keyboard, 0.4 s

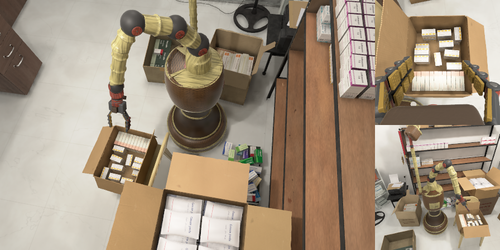R -494 1477 662, -13 85 -51, -97 0 25, 97. Base. Camera 2323, -5 91 41, 100 5 0

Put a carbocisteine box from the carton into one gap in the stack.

> f36
